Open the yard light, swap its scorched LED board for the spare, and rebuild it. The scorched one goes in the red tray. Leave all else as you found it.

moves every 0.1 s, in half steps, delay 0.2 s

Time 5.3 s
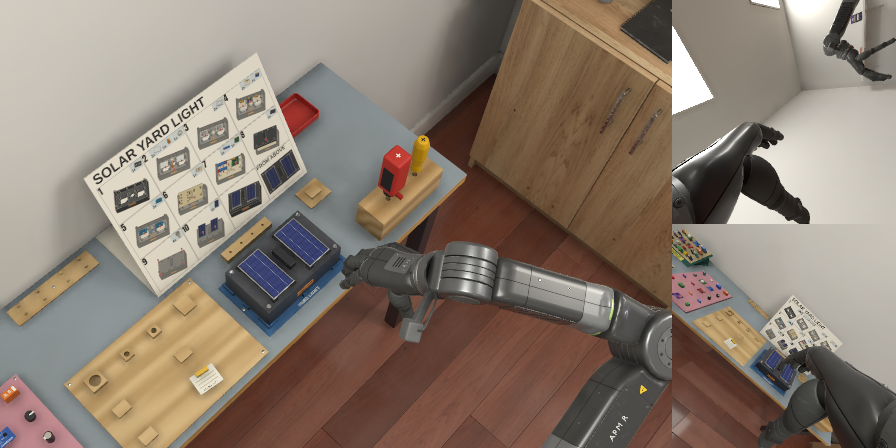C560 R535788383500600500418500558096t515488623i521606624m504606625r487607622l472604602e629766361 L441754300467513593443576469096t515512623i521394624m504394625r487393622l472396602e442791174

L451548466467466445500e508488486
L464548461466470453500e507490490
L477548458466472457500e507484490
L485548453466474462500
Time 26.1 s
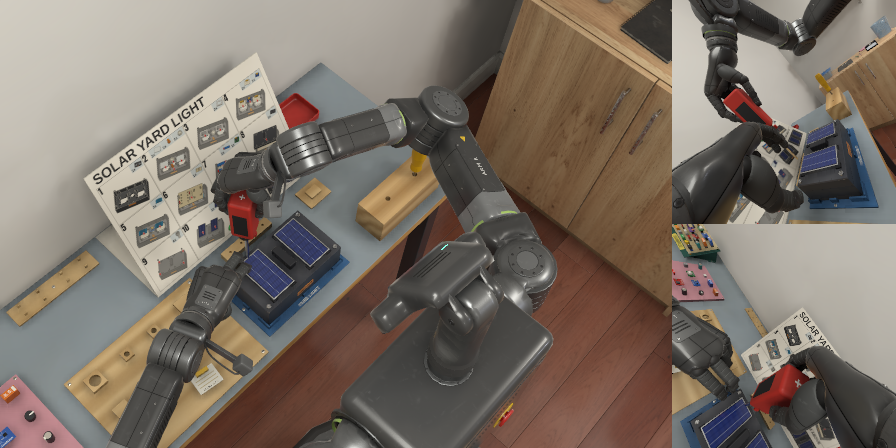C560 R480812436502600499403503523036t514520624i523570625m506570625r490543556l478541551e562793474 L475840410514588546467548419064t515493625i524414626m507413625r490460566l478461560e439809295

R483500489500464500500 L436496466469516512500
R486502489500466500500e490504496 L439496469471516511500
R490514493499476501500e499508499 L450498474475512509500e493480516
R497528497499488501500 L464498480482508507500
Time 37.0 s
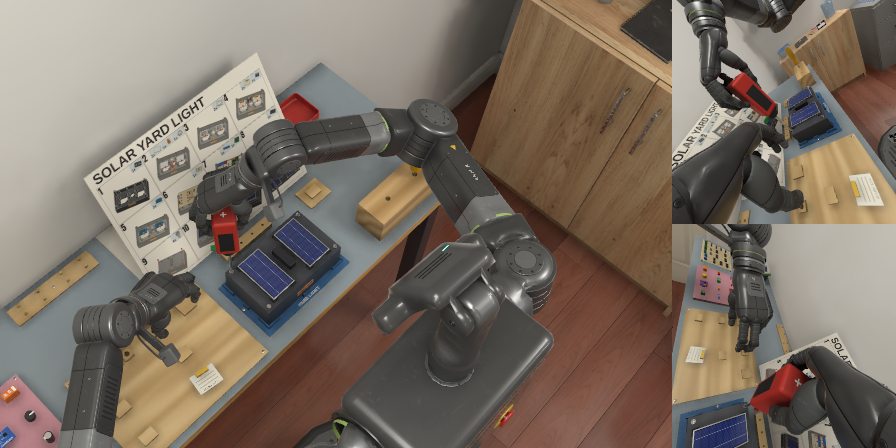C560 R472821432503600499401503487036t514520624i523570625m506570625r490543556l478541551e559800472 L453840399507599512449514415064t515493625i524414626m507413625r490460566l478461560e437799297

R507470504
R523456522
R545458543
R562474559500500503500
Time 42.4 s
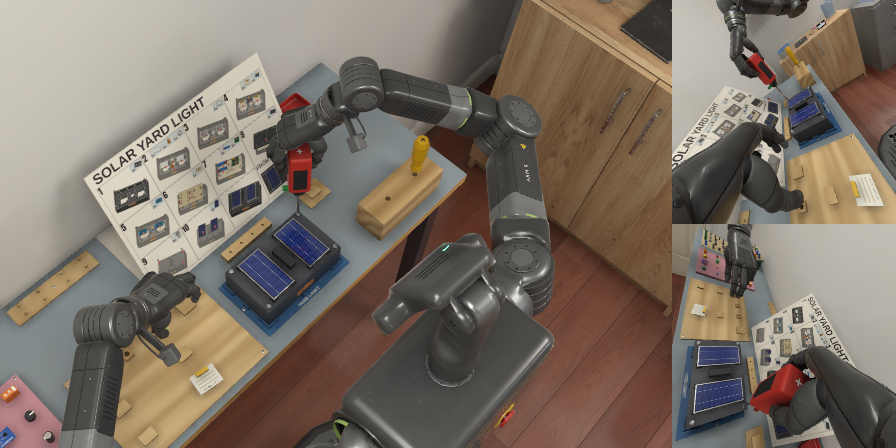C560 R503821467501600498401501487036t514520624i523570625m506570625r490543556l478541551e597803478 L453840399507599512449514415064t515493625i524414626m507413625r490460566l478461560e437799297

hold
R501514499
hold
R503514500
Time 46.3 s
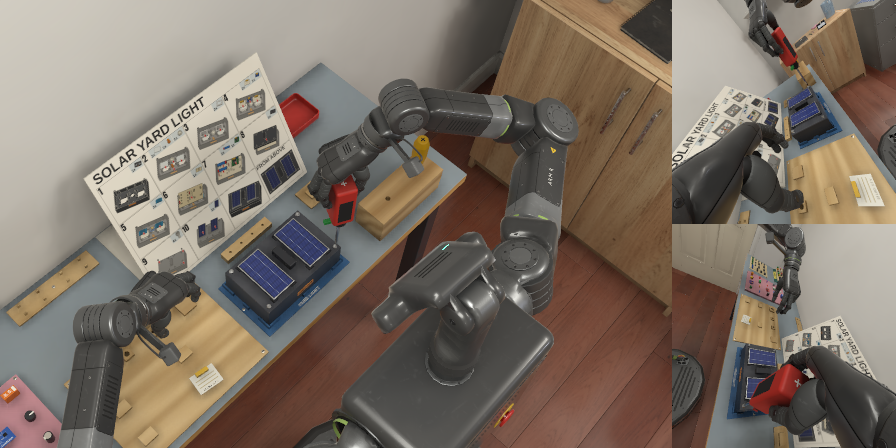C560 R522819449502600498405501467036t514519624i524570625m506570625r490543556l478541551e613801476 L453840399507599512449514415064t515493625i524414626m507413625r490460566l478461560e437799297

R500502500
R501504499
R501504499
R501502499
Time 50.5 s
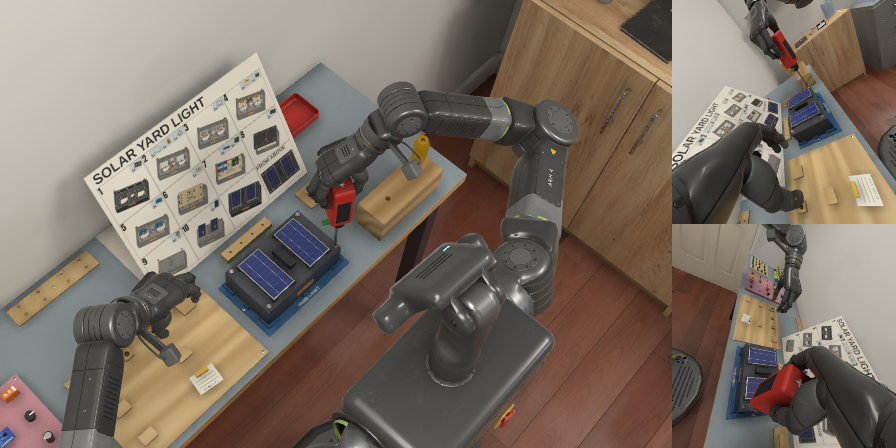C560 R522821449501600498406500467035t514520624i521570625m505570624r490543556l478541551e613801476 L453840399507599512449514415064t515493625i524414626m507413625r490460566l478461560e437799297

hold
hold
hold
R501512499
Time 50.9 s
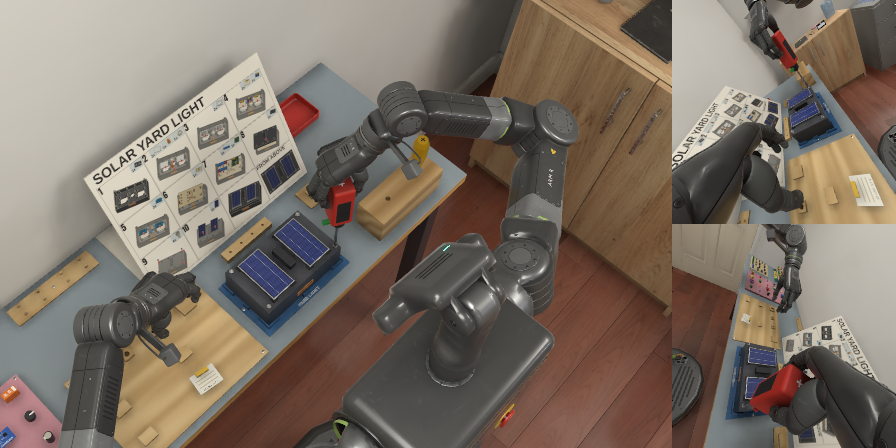C560 R522821449501600498406500467036t514520624i521570625m505570625r490543556l478541551e613801476 L453840399507599512449514415064t515493625i524414626m507413625r490460566l478461560e437799297

hold
hold
hold
R501508499
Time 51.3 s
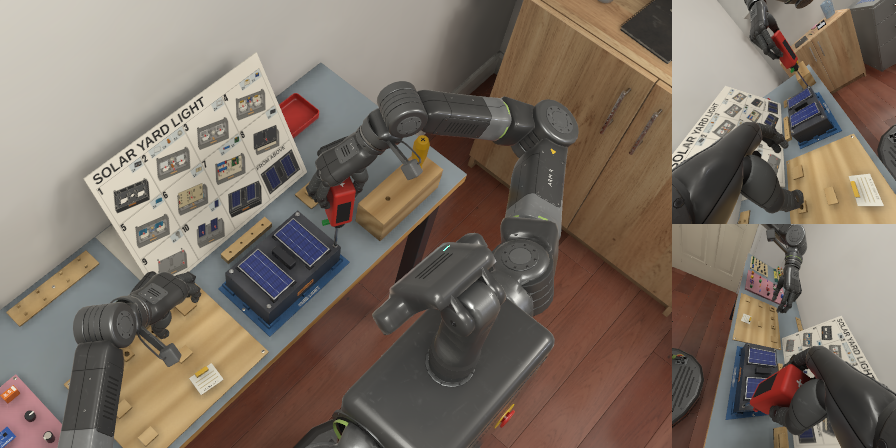C560 R522821449501600498406500467036t514520624i521570625m505570625r490543556l478541551e613801476 L453840399507599512449514415064t515493625i524414626m507413625r490460566l478461560e437799297

R501486499
R496462493
R471454470500504503500
R446466438501508501500
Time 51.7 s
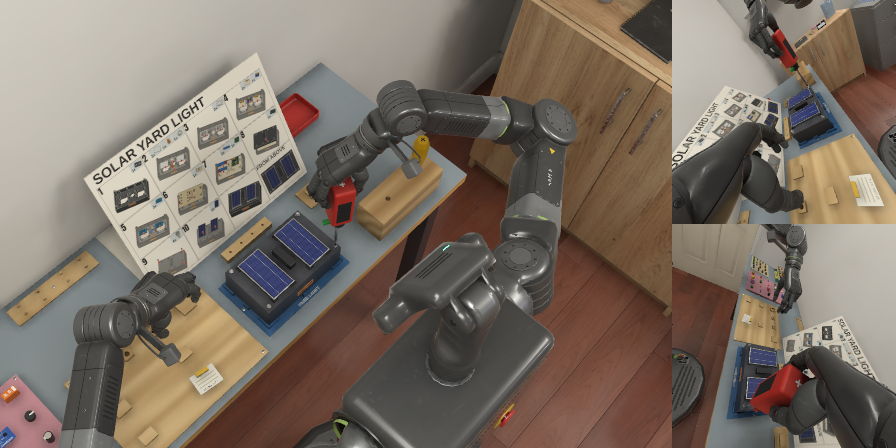C560 R522820449502600498406501467036t514520624i521570625m505570625r490543556l478541551e613801476 L453840399507599512449514415064t515493625i524414626m507413625r490460566l478461560e437799297

R430482417500508500500e396492514
R423490410500508500500e386488507
R423496410501510501500
R427498414501510501500
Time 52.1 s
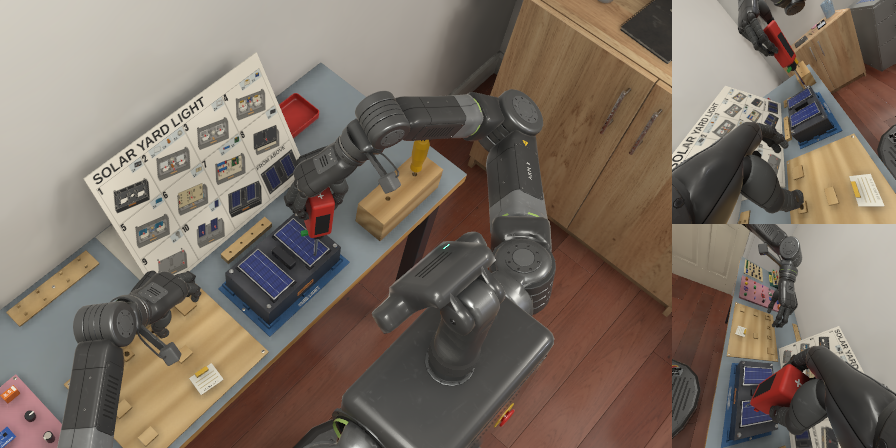C560 R512814439501600498404501471036t513520624i521570625m505570625r490543556l478541551e597799479 L453840399507599512449514415064t515493625i524414626m507413625r490460566l478461560e437799297

R435500421501508501500
R445504433501506501500
R465518458
R485528481499502501500
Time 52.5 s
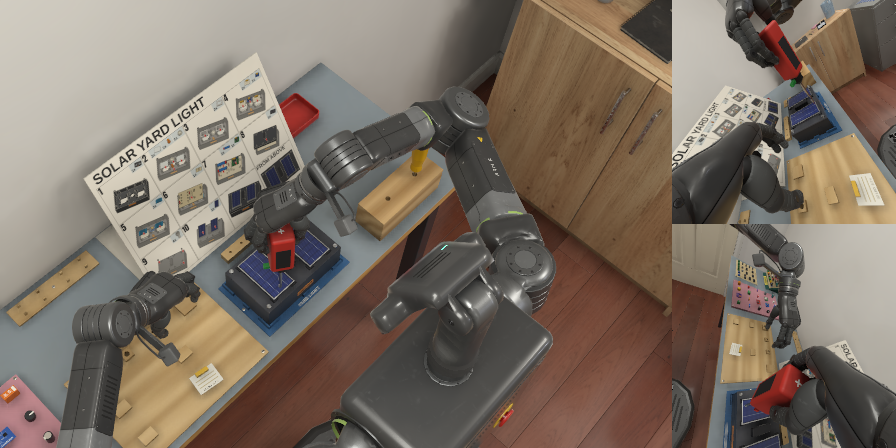C560 R495814419501600499403501477036t513520624i521570625m505570625r490543556l478541551e572797477 L453840399507599512449514415064t515493625i524414626m507413625r490460566l478461560e437799297

R500522494
hold
hold
hold
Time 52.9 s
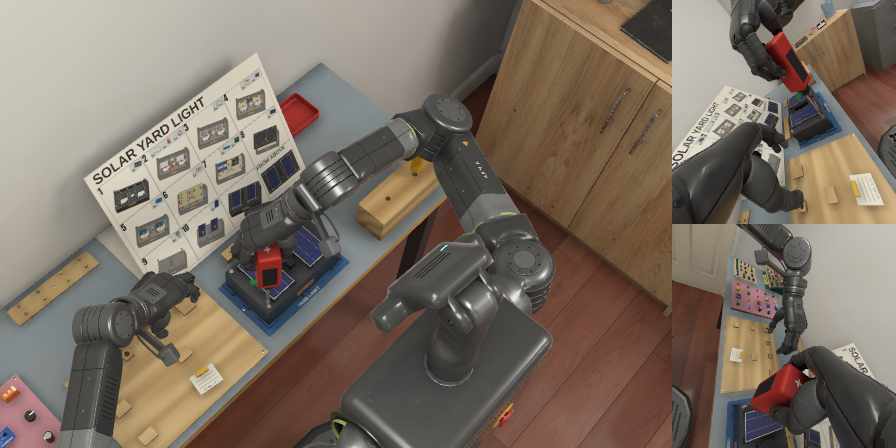C560 R491819415501600499402501479036t513520624i521570625m505570625r490543556l478541551e565799474 L453840399507599512449514415064t515493625i524414626m507413625r490460566l478461560e437799297

hold
hold
hold
hold
hold
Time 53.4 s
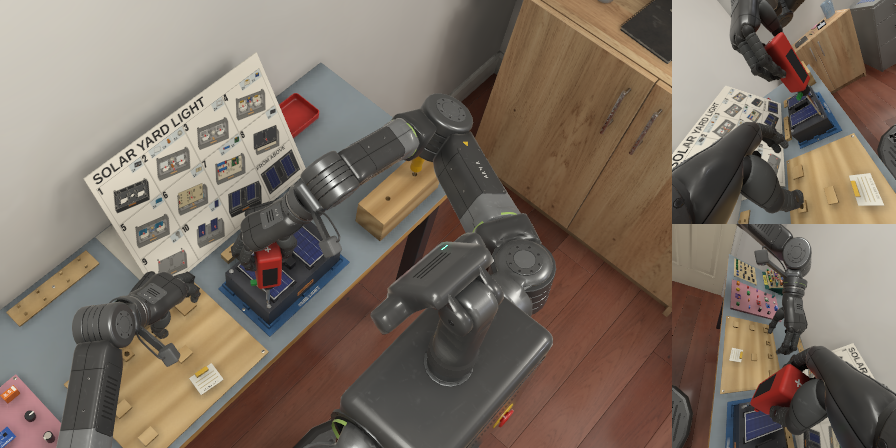C560 R491819415501600499402500479036t513520624i521570625m505570625r490543556l478541551e566799474 L453840399507599512449514415064t515493625i524414626m507413625r490460566l478461560e437799297

R503498500t504546480i500476492
R503500500
R504502498
R504502498
R503502500
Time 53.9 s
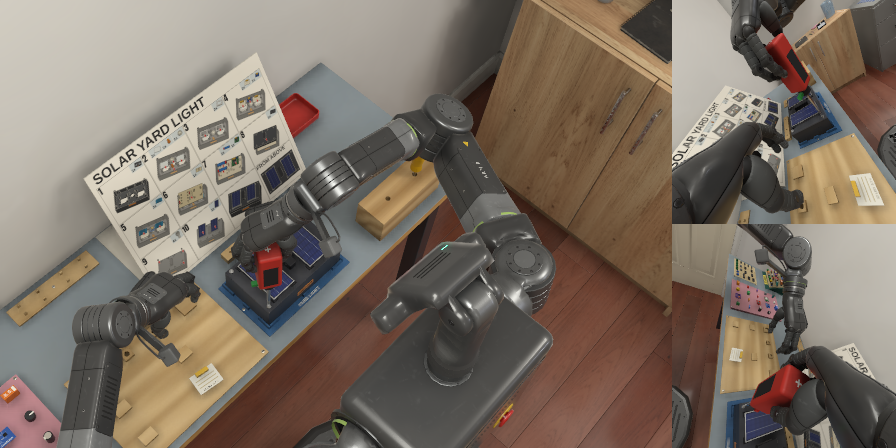C560 R491819415501600499402500479036t512520624i524569625m506570625r490543556l478541551e566799474 L453840399507599512449514415064t515493625i524414626m507413625r490460566l478461560e437799297

R503504500
R503504500t508546480m499476489
R503502500
hold
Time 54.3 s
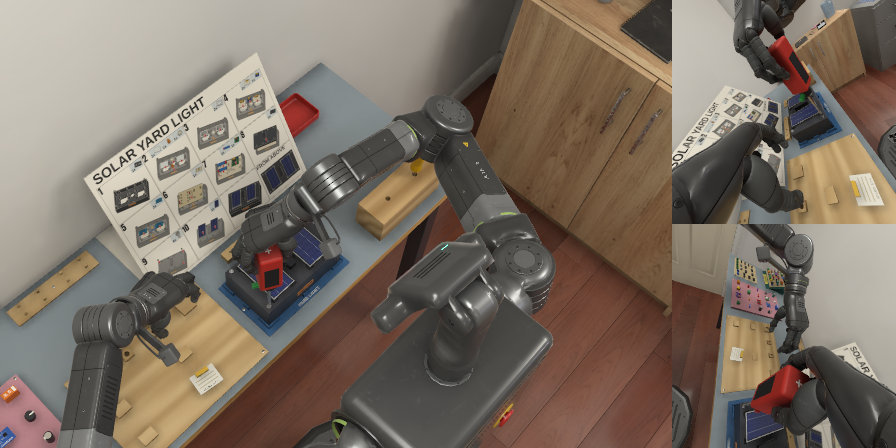C560 R491821415501600498402500479035t511520624i524569625m506571625r490543556l478541551e566800474 L453840399507599512449514415064t515493625i524414626m507413625r490460566l478461560e437799297

R503500500
Rt509546480
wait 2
R503504500
R503508500t509547480
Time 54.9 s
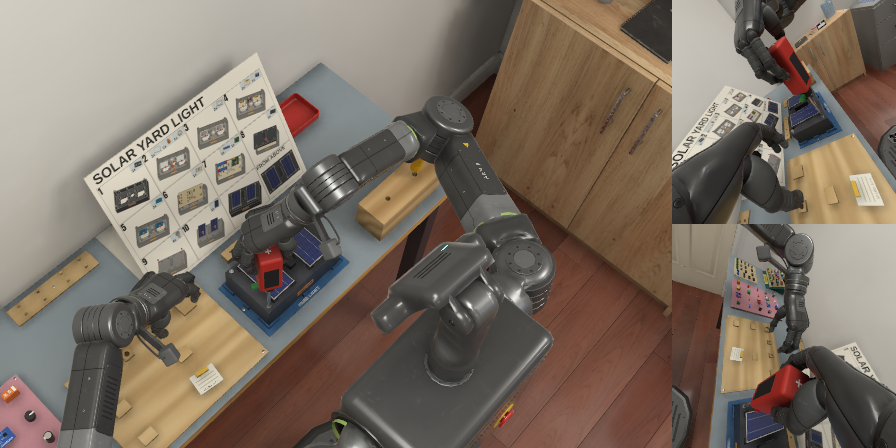C560 R491821415501600498402500479035t512520624i524569625m506570625r490543556l478541551e566801474 L453840399507599512449514415064t515493625i524414626m507413625r490460566l478461560e437799297

R503510500
R503514500
hold
hold
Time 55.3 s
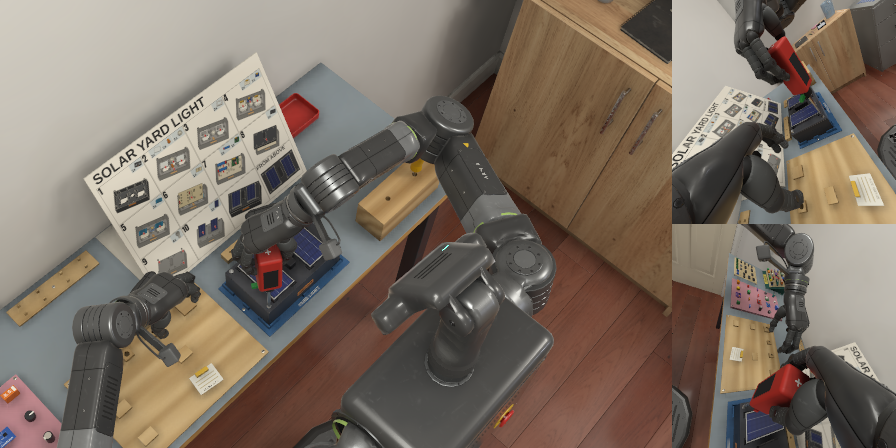C560 R491821415500600499402500479036t514519624i524569625m506570625r490543556l478541551e566801474 L453840399507599512449514415064t515493625i524414626m507413625r490460566l478461560e437799297

hold
Ri496476491m499477490
hold
R504514501500500500500
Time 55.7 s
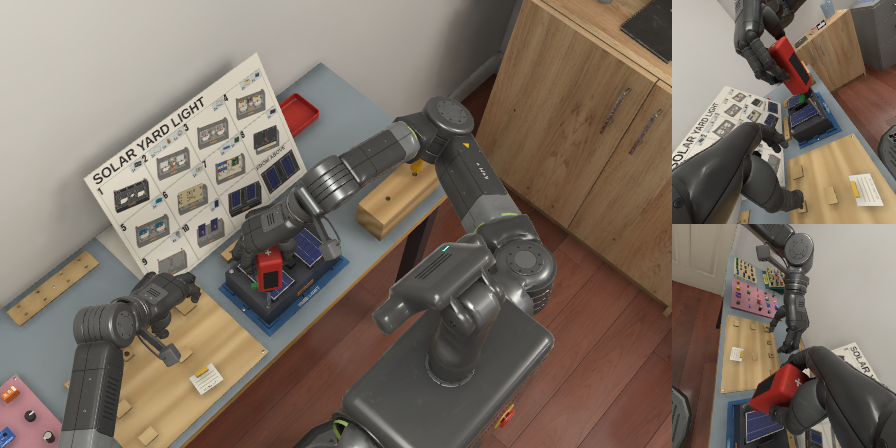C560 R491821415500600499402500479036t514519624i524569625m506570624r490543556l478541551e566801474 L453840399507599512449514415064t515493625i524414626m507413625r490460566l478461560e437799297

hold
hold
R501514501
hold
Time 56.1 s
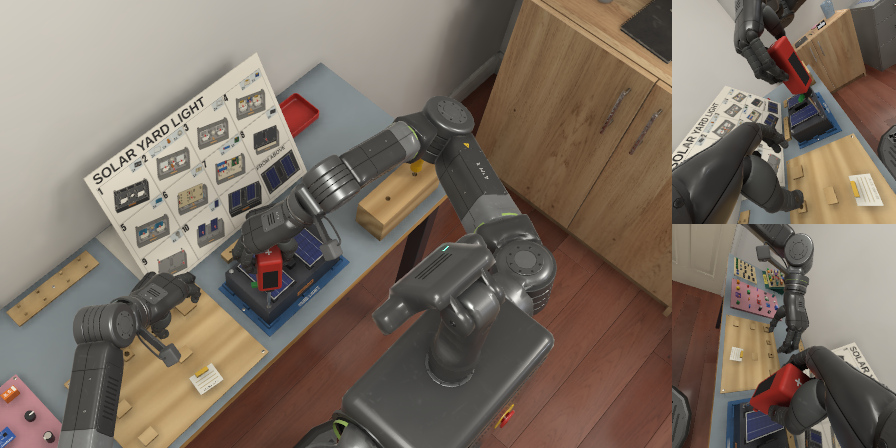C560 R491821415500600499402500479036t515519624i522569625m505569624r490543556l478541551e566801474 L453840399507599512449514415064t515493625i524414626m507413625r490460566l478461560e437799297

hold
hold
hold
hold
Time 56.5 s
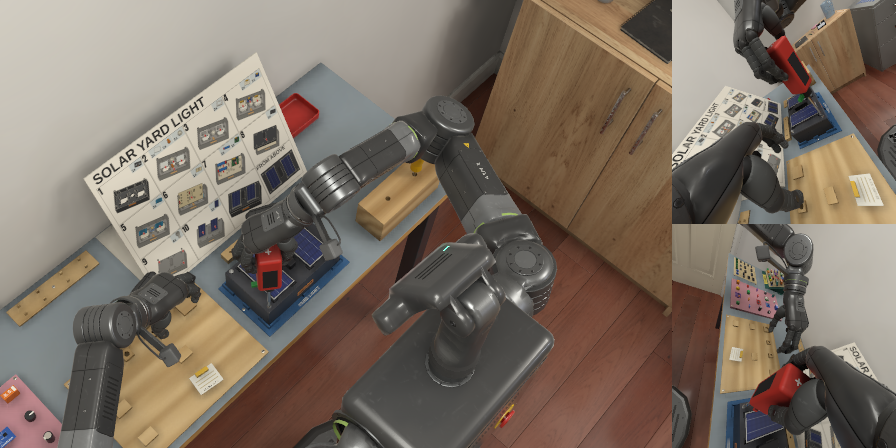C560 R491821415500600499402500479036t516519624i522569625m505569624r490543556l478541551e566801474 L453840399507599512449514415064t515493625i524414626m507413625r490460566l478461560e437799297

hold
hold
R503516500
hold
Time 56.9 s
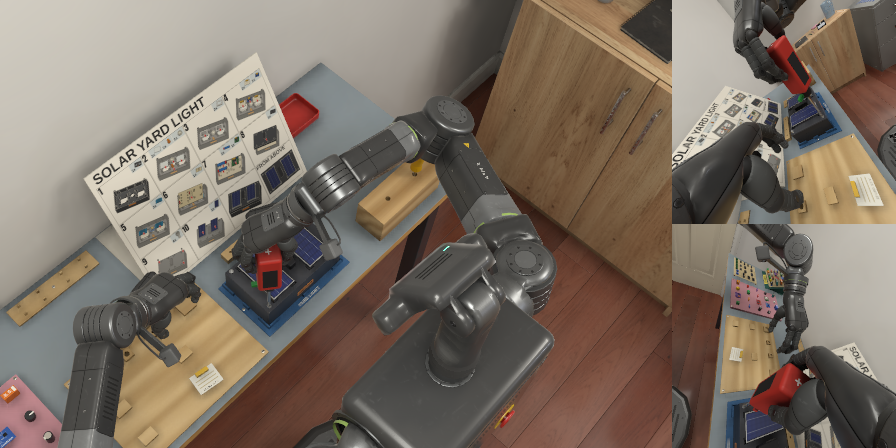C560 R491821415500600499402500479035t516519624i522569625m505569624r490543556l478541551e566800474 L453840398507599512449514415064t515493625i524414626m507413625r490460566l478461560e437799297

hold
R501516501
hold
hold
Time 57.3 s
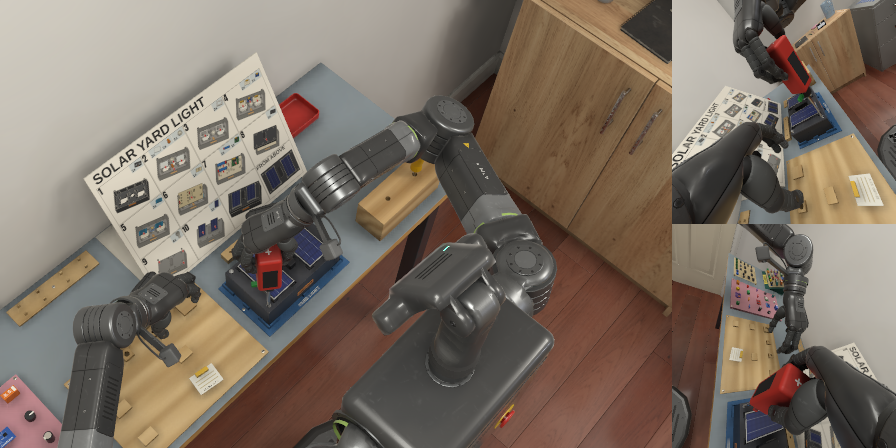C560 R491820415500600499402500479035t516519624i522569625m505569624r490543556l478541551e566800474 L453840398507599512449514415064t515493625i524414626m507413625r490460566l478461560e437799297

hold
hold
hold
hold
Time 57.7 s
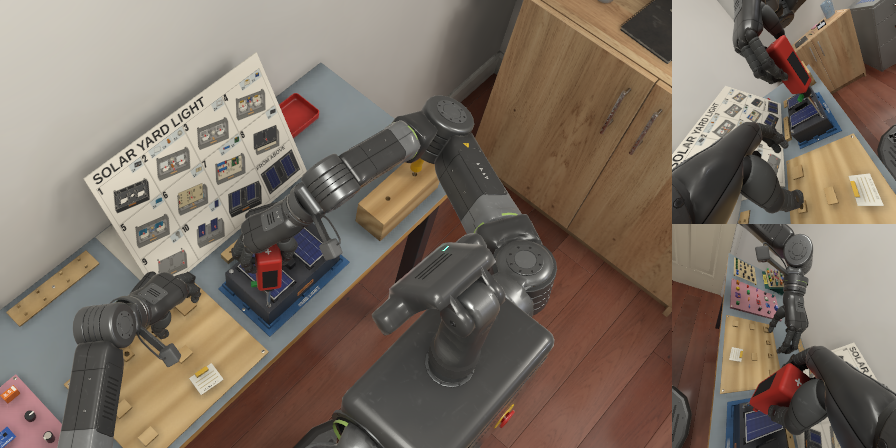C560 R491820415500600499402500479036t516519624i522569625m505569624r490543556l478541551e566800474 L453840399507599512449514415064t515493625i524414626m507413625r490460566l478461560e437799297

R504514501
hold
hold
hold
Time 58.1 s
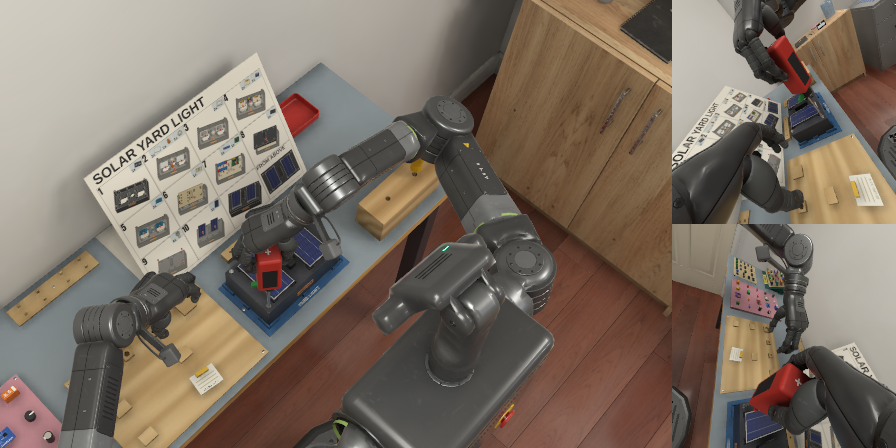C560 R491821415500600499402500479036t516519624i522570625m505569624r490543556l478541551e566800474 L453840399507599512449514415064t515493625i524414626m507413625r490460566l478461560e437799297

hold
hold
hold
hold
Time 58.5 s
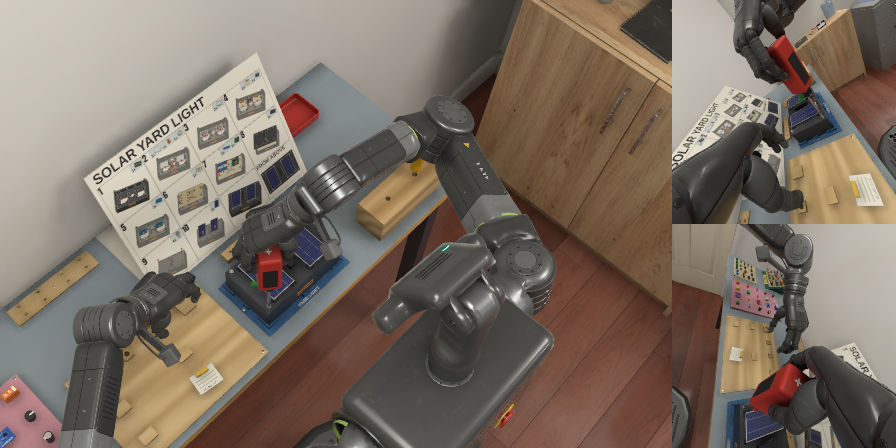C560 R491821415500600499402500479036t516519624i522570625m505569624r490543556l478541551e566800474 L453840399507599512449514415064t515493625i524414626m507413625r490460566l478461560e437799297

hold
hold
hold
hold
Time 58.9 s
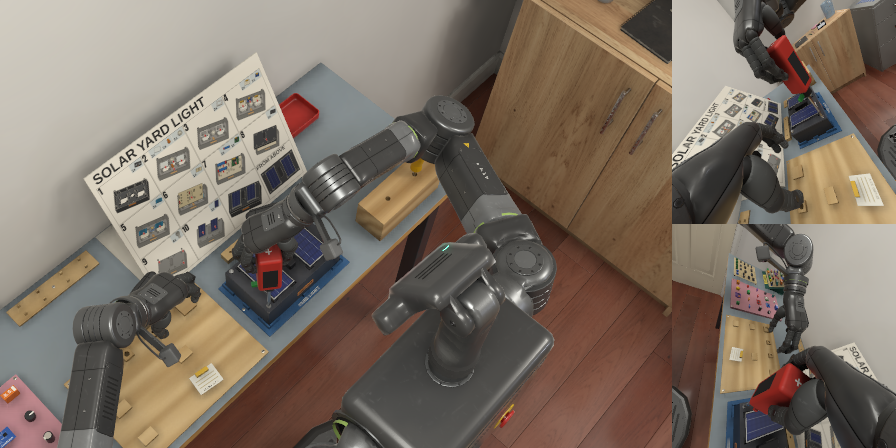C560 R491821415500600499402500479036t516519624i522570625m505569624r490543556l478541551e566800474 L453840399507599512449514415064t515493625i524414626m507413625r490460566l478461560e437799297

R503492500
R499472504
R479458519499502501500
R461458538500506503500
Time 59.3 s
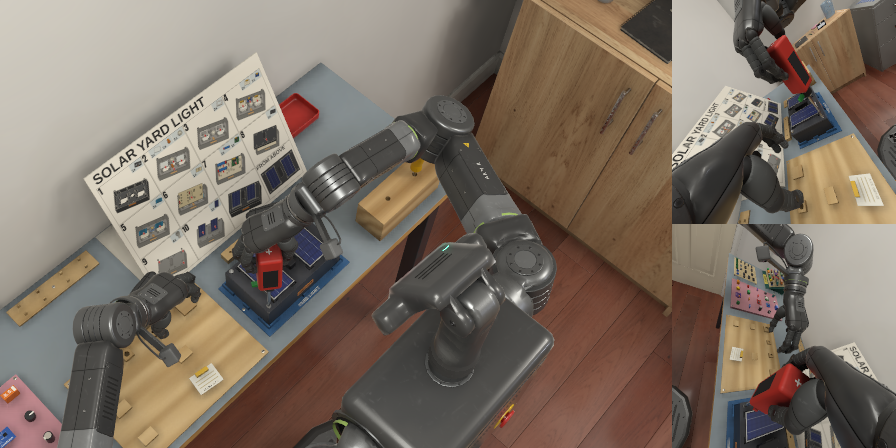C560 R491821415500600499402500479036t516519624i522570625m505569624r490543556l478541551e566800474 L453840399507599512449514415064t515493625i524414626m507413625r490460566l478461560e437799297

R447474552500508503500
R440488559501508501500
R442500558500508500500e486494495
R452506548499508501500
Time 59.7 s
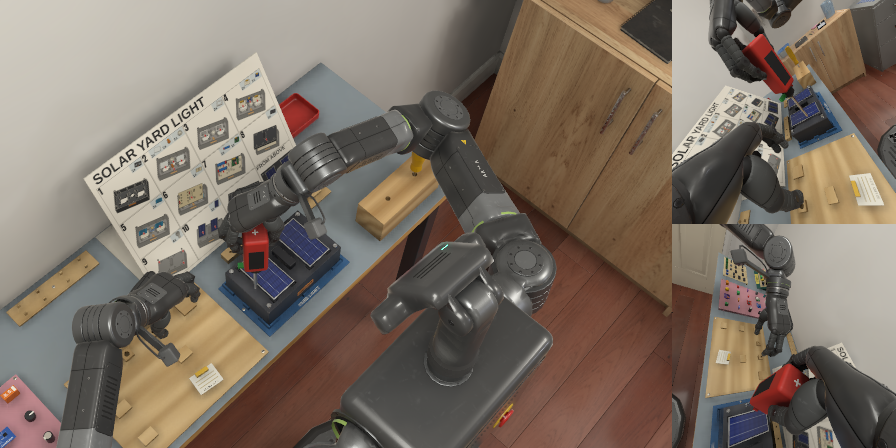C560 R484814422500600499402500482036t516519624i522570625m505569624r490543556l478541551e563797474 L453840399507599512449514415064t515493625i524414626m507413625r490460566l478461560e437799297

R472516529
R489524512
R500516503 L504498498
hold
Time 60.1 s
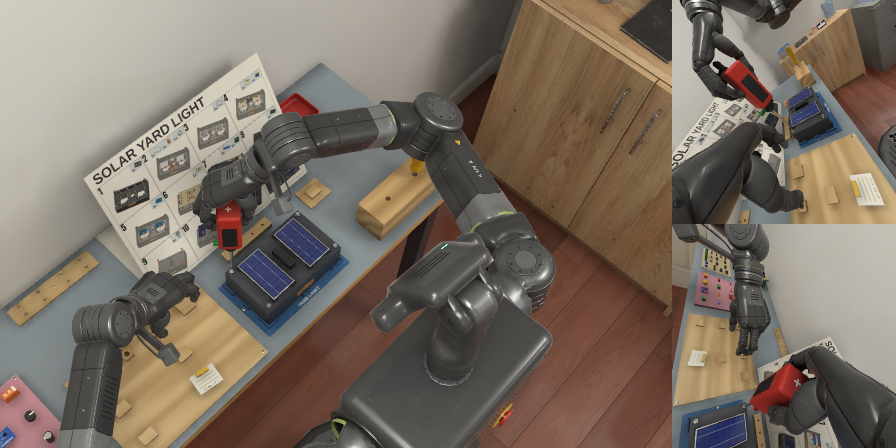C560 R474815432500600498401500487036t516519624i522570625m505569624r490543556l478541551e561797473 L453840399507599512449514415064t515493625i524414626m507413625r490460566l478461560e437799297

R503496500
hold
hold
hold
hold
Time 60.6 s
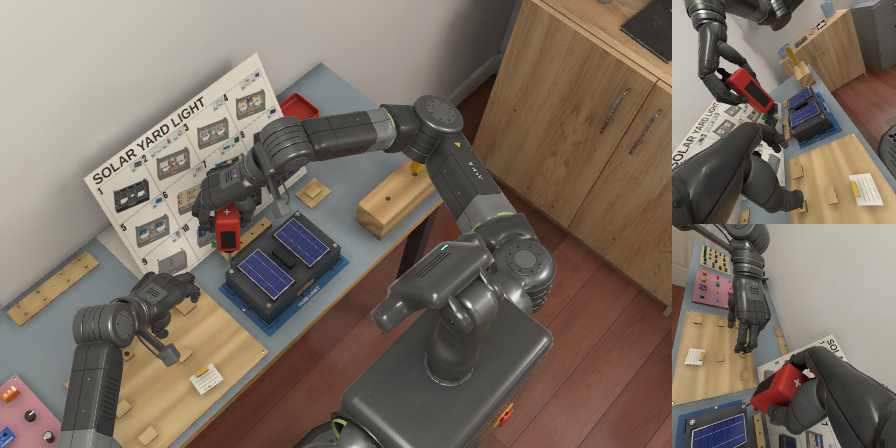C560 R473818433500600498401499487036t516519624i522570625m505569624r490543556l478541551e561799473 L453840399507599512449514415064t515493625i524414626m507413625r490460566l478461560e437799297

R506498500
R507500498
hold
R504502498
R503502500
R503504500t504547480i499476492m500478491
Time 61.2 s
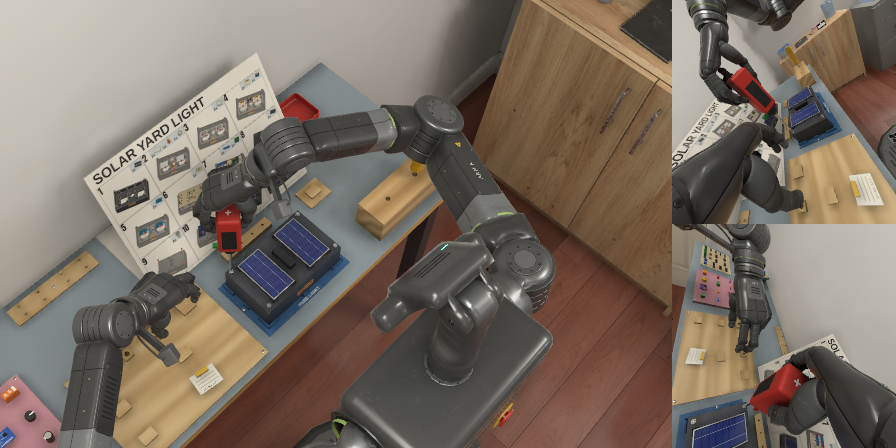C560 R473819433500600498401499487036t516519624i522570625m505569624r490543556l478541551e562799473 L453840399507599512449514415064t515493625i524414626m507413625r490460566l478461560e437799297

R503502500
R504502498
hold
R503500500
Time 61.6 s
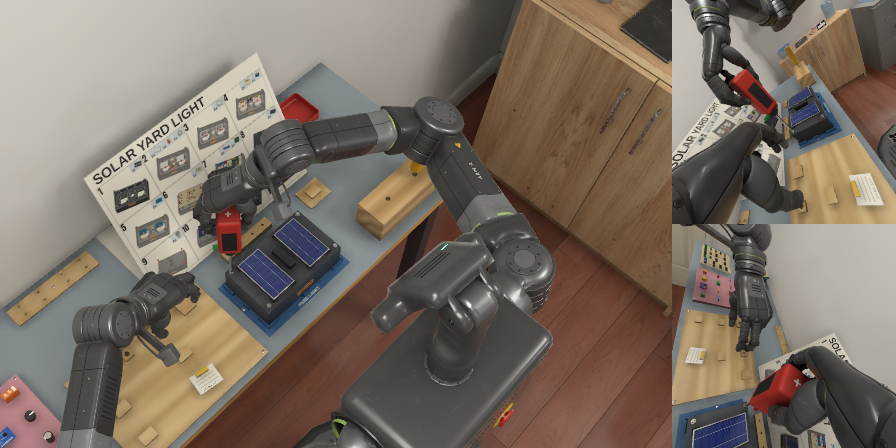C560 R473820433500600498401499487036t515519624i524569625m506570625r490543556l478541551e562800473 L453840399507599512449514415064t515493625i524414626m507413625r490460566l478461560e437799297

hold
hold
R504502498
R503506500
R503510500t507547480m499477490
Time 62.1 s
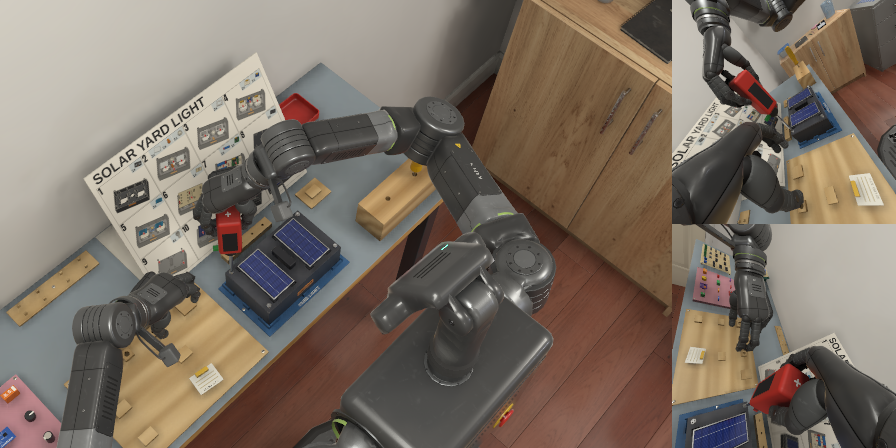C560 R473820433500600498401499487036t515519624i525569625m506570625r490543556l478541551e562800473 L453840399507599512449514415064t515493625i524414626m507413625r490460566l478461560e437799297

R503512500
hold
hold
hold
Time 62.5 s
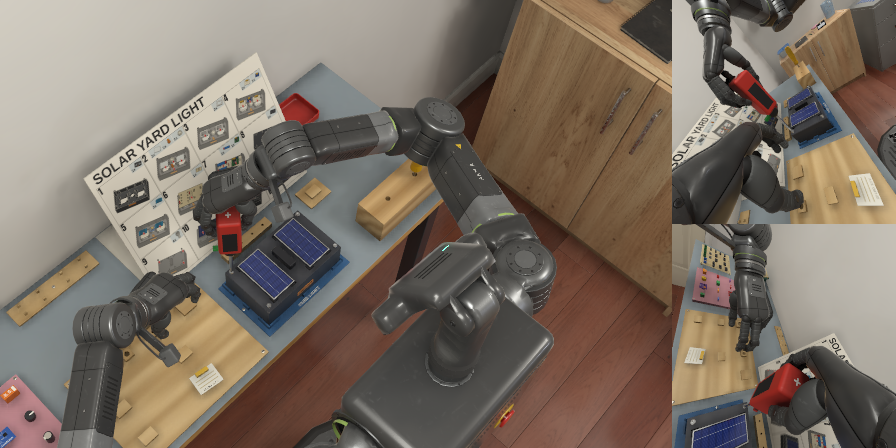C560 R473820433499600498401499487036t516519624i525569625m507570625r490543556l478541551e562800473 L453840398507599512449514415064t515493625i524414626m507413625r490460566l478461560e437799297

hold
hold
hold
hold
